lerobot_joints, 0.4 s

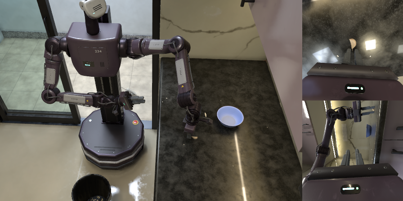R joints 31 13 -89 103 14 10 -59, 281 285 921, 13 95 28, 4 27 -96, 16. L joints -41 125 11 76 -61 32 -7, 472 553 862, 0 0 -100, 95 -31 0, 12. Torso joints 625. Camera 1419 399 2140, -68 -4 -73, -6 100 0
{"right_j1.pos": 30.8, "right_j2.pos": 12.9, "right_j3.pos": -89.3, "right_j4.pos": 102.8, "right_j5.pos": 14.3, "right_j6.pos": 10.1, "right_j7.pos": -59.2, "right_grip.pos": 15, "left_j1.pos": -41.3, "left_j2.pos": 124.5, "left_j3.pos": 11.4, "left_j4.pos": 76.3, "left_j5.pos": -60.8, "left_j6.pos": 32.3, "left_j7.pos": -6.7, "left_grip.pos": 11, "t1.pos": 625.3}

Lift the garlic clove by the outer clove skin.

{"right_j1.pos": 30.8, "right_j2.pos": 12.9, "right_j3.pos": -89.3, "right_j4.pos": 102.8, "right_j5.pos": 14.3, "right_j6.pos": 10.1, "right_j7.pos": -59.2, "right_grip.pos": 15, "left_j1.pos": -41.6, "left_j2.pos": 124.6, "left_j3.pos": 11.4, "left_j4.pos": 76.2, "left_j5.pos": -60.7, "left_j6.pos": 32.5, "left_j7.pos": -6.7, "left_grip.pos": 4, "t1.pos": 625.2}
